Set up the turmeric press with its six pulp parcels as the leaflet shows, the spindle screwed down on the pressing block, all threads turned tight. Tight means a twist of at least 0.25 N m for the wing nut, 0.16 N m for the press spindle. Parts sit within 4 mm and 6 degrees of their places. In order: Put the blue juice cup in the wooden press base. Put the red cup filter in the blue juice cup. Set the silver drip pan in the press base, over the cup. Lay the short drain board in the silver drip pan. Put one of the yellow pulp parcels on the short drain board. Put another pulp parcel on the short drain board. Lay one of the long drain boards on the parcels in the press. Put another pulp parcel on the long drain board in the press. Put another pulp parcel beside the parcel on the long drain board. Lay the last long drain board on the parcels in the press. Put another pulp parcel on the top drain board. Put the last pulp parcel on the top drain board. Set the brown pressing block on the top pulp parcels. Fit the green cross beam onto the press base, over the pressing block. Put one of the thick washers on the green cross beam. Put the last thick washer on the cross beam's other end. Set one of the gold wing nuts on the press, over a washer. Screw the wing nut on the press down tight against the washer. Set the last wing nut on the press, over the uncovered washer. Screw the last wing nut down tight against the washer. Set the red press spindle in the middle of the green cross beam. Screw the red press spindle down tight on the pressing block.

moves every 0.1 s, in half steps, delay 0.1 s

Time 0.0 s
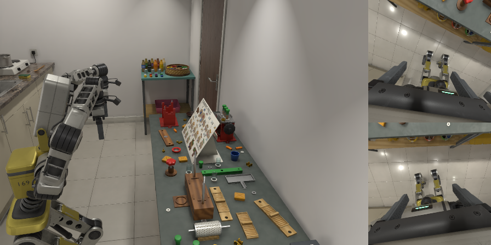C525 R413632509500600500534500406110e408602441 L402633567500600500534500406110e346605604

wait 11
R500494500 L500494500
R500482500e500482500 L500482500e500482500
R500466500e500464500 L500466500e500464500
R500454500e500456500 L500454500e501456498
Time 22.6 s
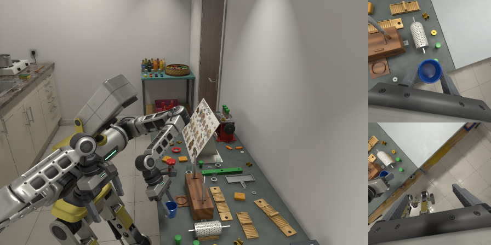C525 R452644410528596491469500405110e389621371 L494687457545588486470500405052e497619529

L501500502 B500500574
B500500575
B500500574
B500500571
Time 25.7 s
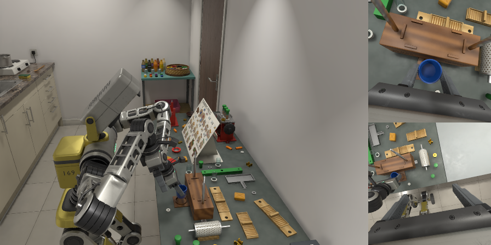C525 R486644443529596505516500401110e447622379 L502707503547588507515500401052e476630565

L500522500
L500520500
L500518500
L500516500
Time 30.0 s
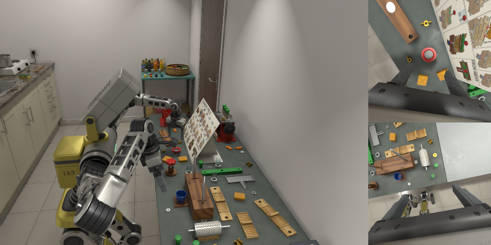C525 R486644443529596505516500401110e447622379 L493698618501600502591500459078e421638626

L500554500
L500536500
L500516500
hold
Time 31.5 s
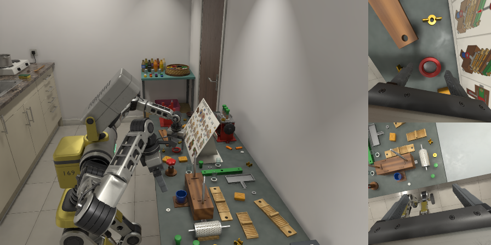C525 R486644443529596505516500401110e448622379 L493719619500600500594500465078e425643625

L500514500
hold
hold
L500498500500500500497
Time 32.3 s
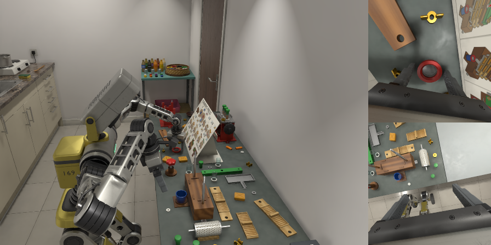C525 R486644443529596505516500401110e448622379 L493722619500600500594500465072e426643625

hold
L500500500500500500497
hold
L500500500500500500497
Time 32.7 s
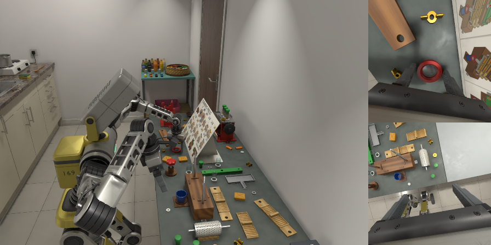C525 R486644443529596505516500401110e448622379 L493722619500600500594500465066e426643625

hold
L500500500500500500497
hold
L500500500500500500497
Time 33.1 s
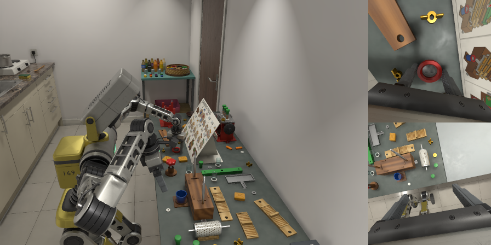C525 R486644443529596505516500401110e448622379 L493722619500600500594500465060e425643625

hold
L500500500500500500497
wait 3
L500478500
L500454500500502500500
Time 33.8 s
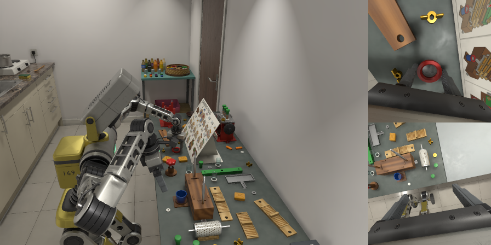C525 R486644443529596505516500401110e448622379 L493722619500600500594500465057e425643625

L500426498500506500500
L499410494500510500500e484470501
L489414470500516500500e484474501
L477428441500518500500
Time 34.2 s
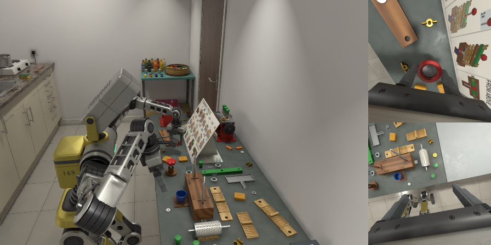C525 R486644443529596505516500401110e448622379 L493704617500600500591500460057e421638626

L471452420500516502500
L467472407500516502500
L466484401500516500500
L464490401500514500500
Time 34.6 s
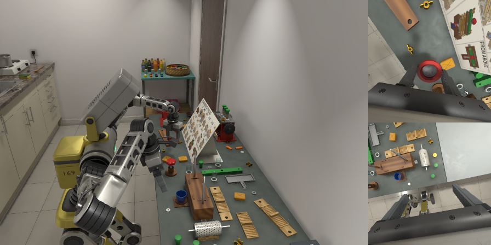C525 R486644443529596505516500401110e448622379 L486695599500600501585500448057e420637626

L464492399498514500500e517480493
L464492401498514502500e526478490
L466492411500512502500e532484489
L472494424498510502500e533484487
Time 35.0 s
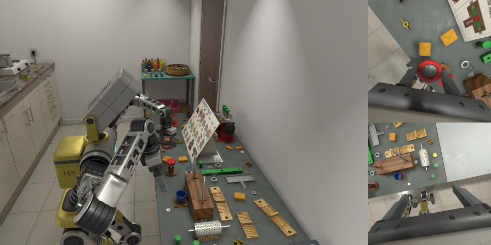C525 R486644443529596505516500401110e448622379 L479693580500600501580500440057e423633625

L481496446498508500500
L489496466498506500500
L494498485
hold
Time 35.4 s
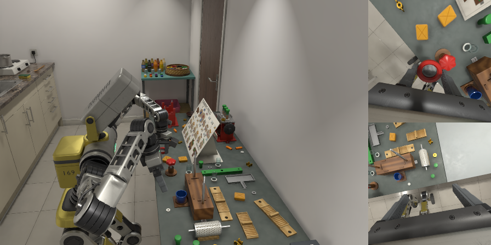C525 R486644443529596505516500401110e448622379 L474692567500600500576500435057e429630622

hold
L500500500
B500500499
B500500494
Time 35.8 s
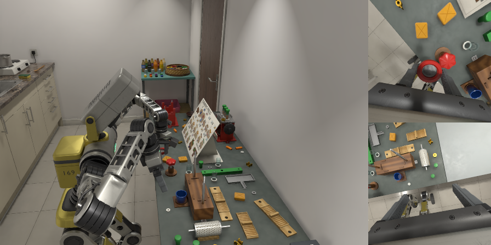C525 R486644443529596505516500401110e448622379 L474692566500600500576500435057e429631622

B500500483
B500500471
L502500498 B500500459
R498500498 B500500449
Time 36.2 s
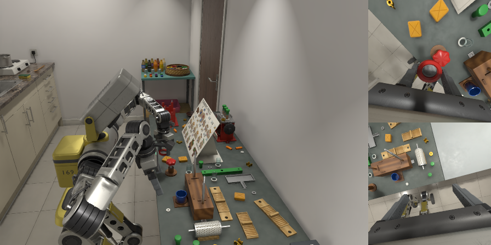C525 R482644437529596503509500400110e442622376 L479692562500600500571500430057e435631621

B500500441
B500500434
B500500429
B500500426
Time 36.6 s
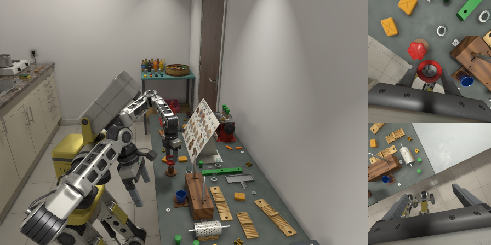C525 R469644423529596497490500400110e419622371 L490692545500600500557500418057e457631613

L500500498 B500500425
B500500426
B500500429
B500500434
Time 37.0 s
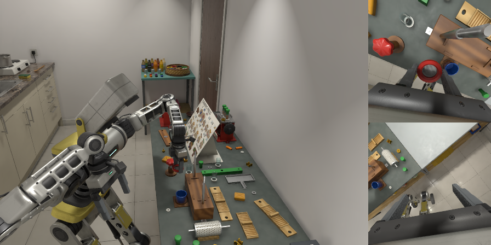C525 R448644408528596490465500406110e383622371 L499692521499600500534500406057e487630592

B500500441
L501500502 B500500450
B500500459
B500500470
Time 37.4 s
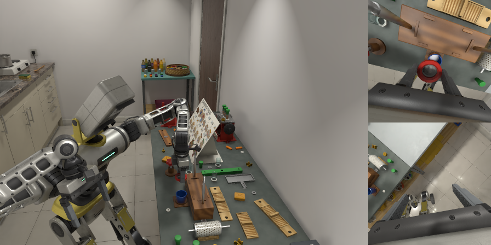C525 R433644402526596486451500413110e363622376 L502692505499600500518500402057e501631577

B500500482
R503500501 L499500503
hold
hold
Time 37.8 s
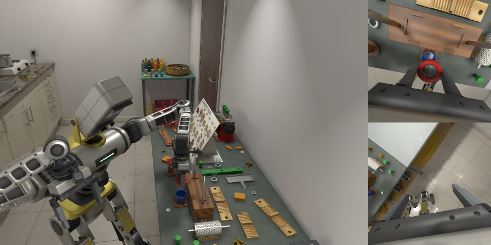C525 R430644401525596485448500415110e359622377 L502692502500600500515500401057e504631574

hold
L500502500
L501514502
L499528503
L499540503
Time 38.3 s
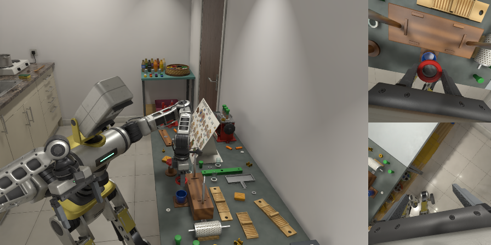C525 R430644401525596485448500415110e359622377 L502694503499600500515500401057e504632574

L499544503
L499534503
L499522503
hold
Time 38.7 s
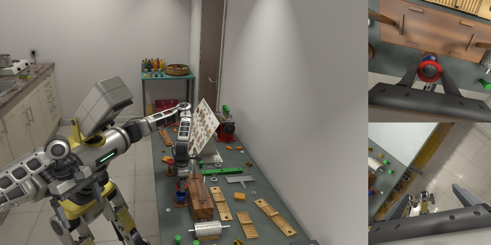C525 R430644401525596485448500415110e359622377 L502702503499600500515500401057e505634574

hold
hold
L500500500
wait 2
L502512499500498500500
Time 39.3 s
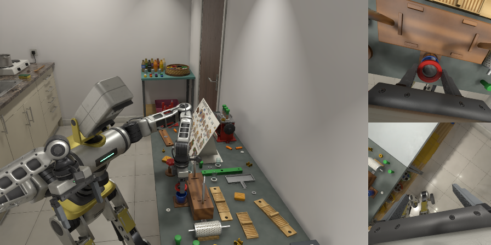C525 R430644401525596485448500415110e359622377 L502703503500600500515500401057e505635574

L502524499
L502526499
L499522498
L500518500
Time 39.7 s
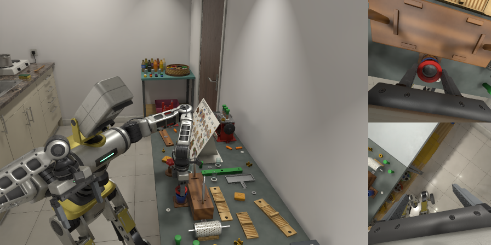C525 R430644401525596485448500415110e359622377 L502708503500600500516500401057e506637573

L500518500
L500516500
L500512500
L500506500
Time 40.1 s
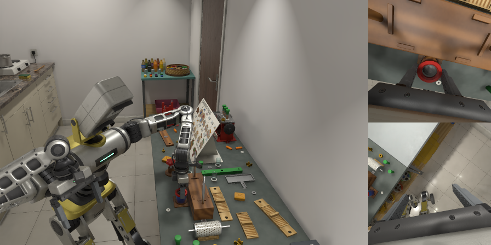C525 R430644401525596485448500415110e359622377 L502711503500600500516500401057e506638573

hold
L500502500
hold
hold
L500502500500500500514
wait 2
